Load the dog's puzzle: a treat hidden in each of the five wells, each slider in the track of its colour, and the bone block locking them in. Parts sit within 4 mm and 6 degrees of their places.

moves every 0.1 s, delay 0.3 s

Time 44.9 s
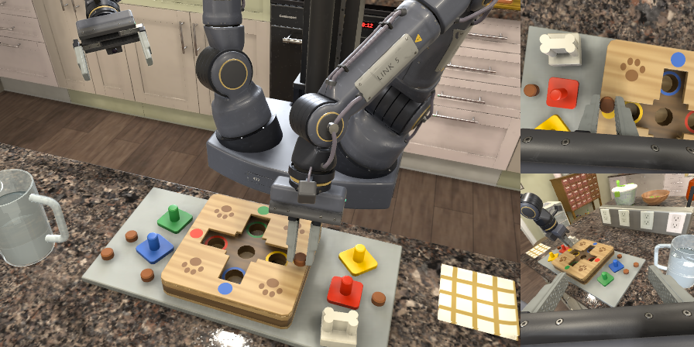C539 R434605454534534412406510468110e480548525 L516651376491594468404500527020e578553428

L496502504500501501500
hold
hold
hold
hold
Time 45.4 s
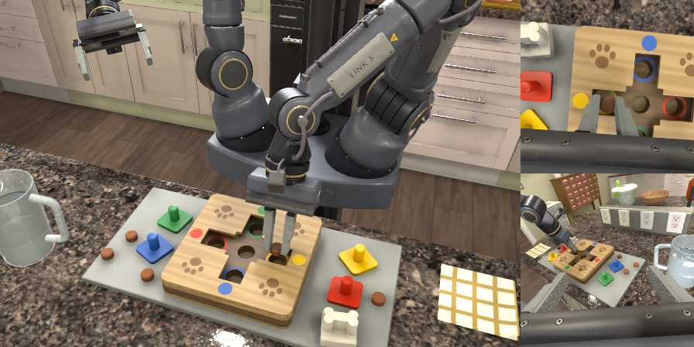C539 R434605454534534412406510468110e480548525 L508652382489594468405500532020e574553428

hold
L501503500
L501507500
L501511501
L501511501
L501510501
L501507501500500500510
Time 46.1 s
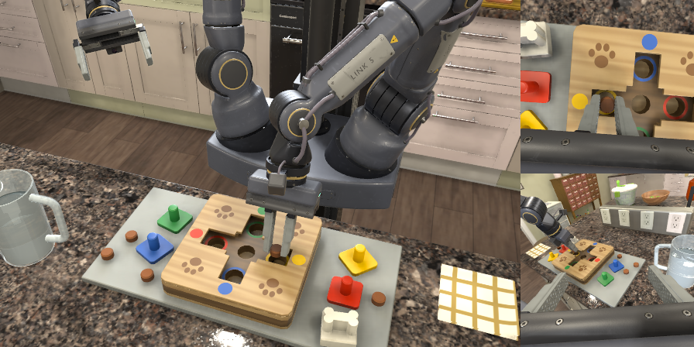C539 R434605454534534412406510468110e480548525 L508654381489594468405500532020e573554427

L501503501500500500505
hold
L501500500
hold
hold
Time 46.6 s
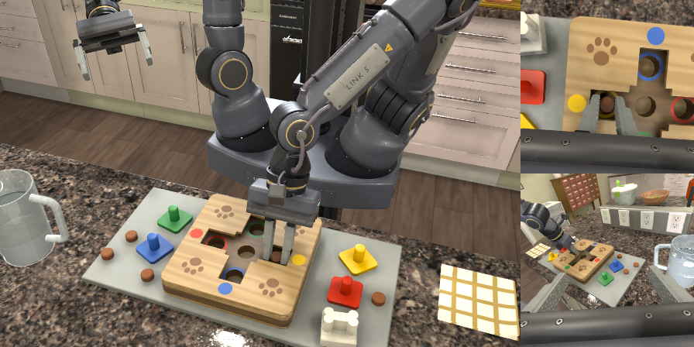C539 R434605454534534412406510468110e480548525 L508658382489594469405500533026e571554426

hold
L500499501
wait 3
L501491501
L501484501500499500500
L502482500500497500500
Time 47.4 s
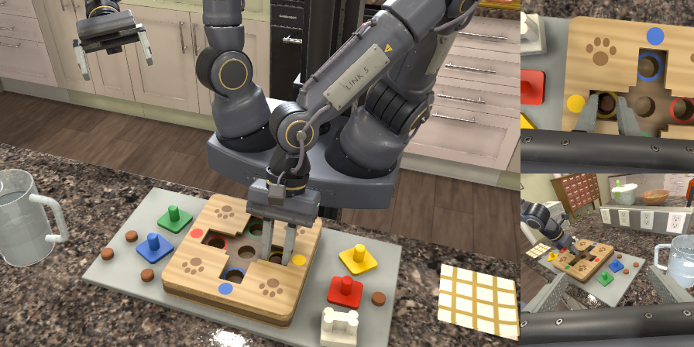C539 R434605454534534412406510468110e480548525 L508658382489594469405500532025e571555426

L505487499500493500511
L515491495500488500500e508498503
L525495491500485500500
L531498488500483500500
L533500488500481500500
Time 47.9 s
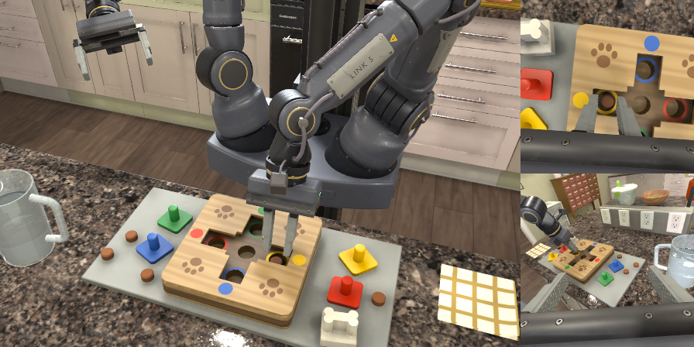C539 R434605454534534412406510468110e480548525 L509652381491594468404500528025e573553428

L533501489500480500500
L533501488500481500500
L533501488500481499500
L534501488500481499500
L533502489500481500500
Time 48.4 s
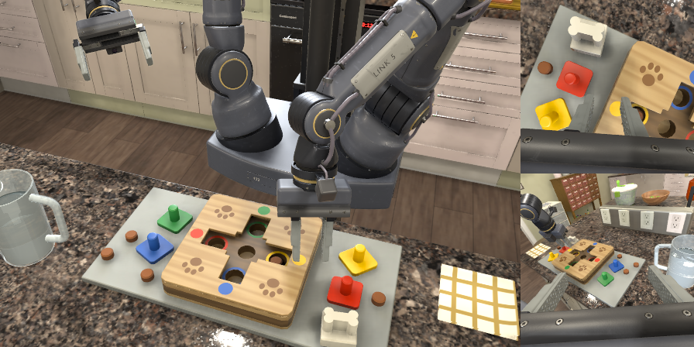C539 R434605454534534412406510468110e480548525 L524651376501594467400500496036e578552430

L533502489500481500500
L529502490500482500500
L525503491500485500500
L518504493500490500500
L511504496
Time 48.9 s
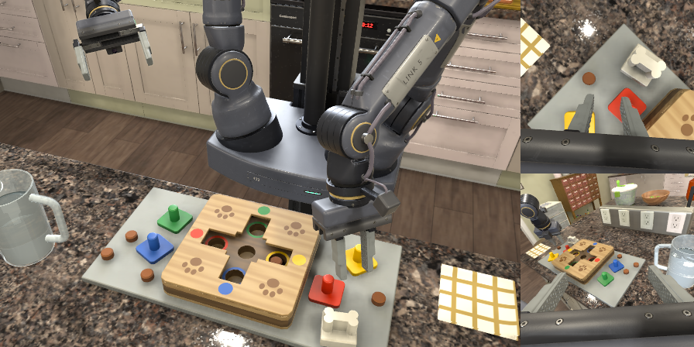C539 R434605454534534412406510468110e480548525 L541653369513595470407500462036e581552431

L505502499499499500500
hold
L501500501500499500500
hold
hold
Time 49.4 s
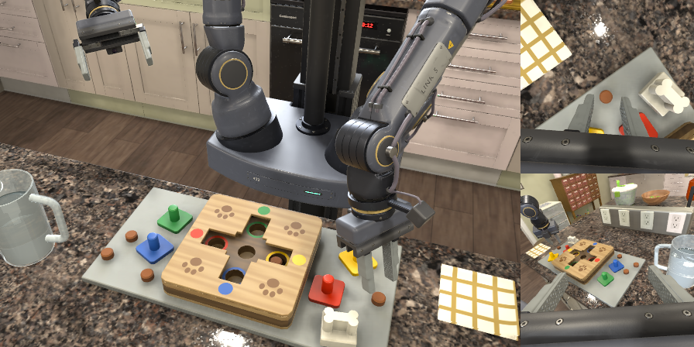C539 R434605454534534412406510468110e480548525 L550654366517594472414500448036e582553430

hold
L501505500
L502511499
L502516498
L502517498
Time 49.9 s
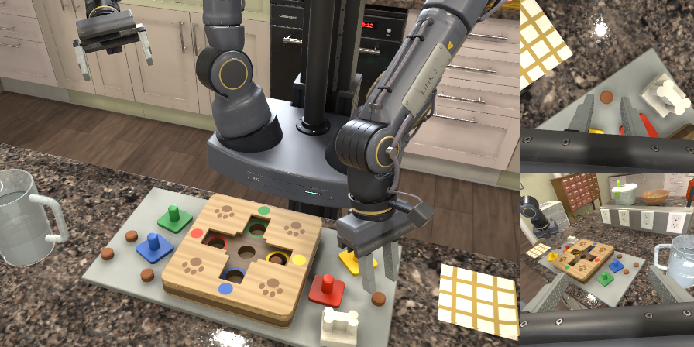C539 R434605454534534412406510468110e480548525 L550655366517594472415500447036e581553430

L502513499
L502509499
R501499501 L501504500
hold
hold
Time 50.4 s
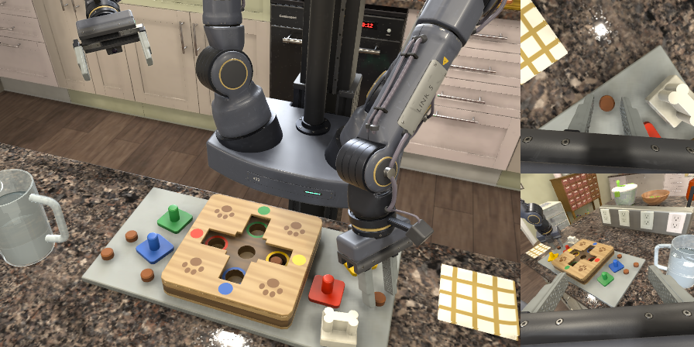C539 R434605454534534412406510468110e480548525 L550662365517594472415500447036e579554426

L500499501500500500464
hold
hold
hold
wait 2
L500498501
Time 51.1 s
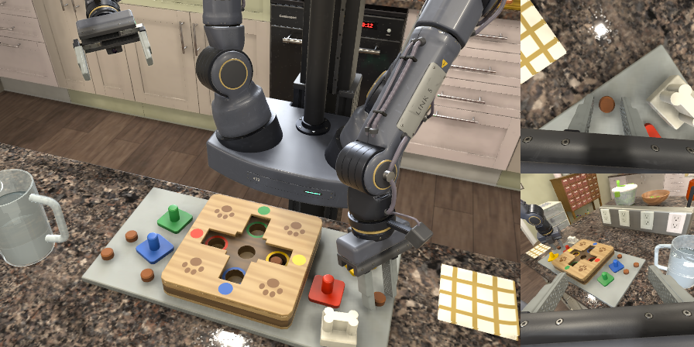C539 R434605454534534412406510468110e480548525 L550663365517594472415500447031e578555425

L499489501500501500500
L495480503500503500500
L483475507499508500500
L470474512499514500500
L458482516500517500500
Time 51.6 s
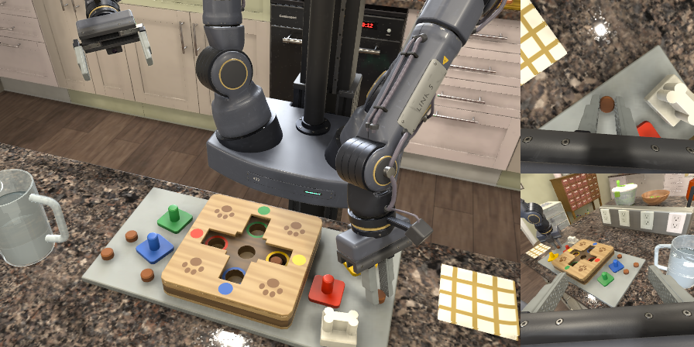C539 R434605454534534412406510468110e480548525 L550660365517595472414500448020e579554426

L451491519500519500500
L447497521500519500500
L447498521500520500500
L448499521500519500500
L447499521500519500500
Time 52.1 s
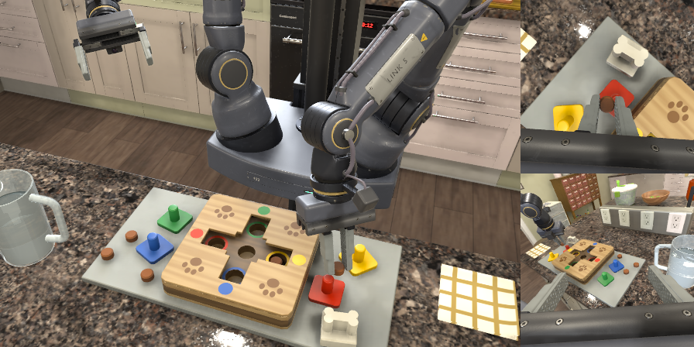C539 R434605454534534412406510468110e480548525 L530652372509594468404500474020e578552430

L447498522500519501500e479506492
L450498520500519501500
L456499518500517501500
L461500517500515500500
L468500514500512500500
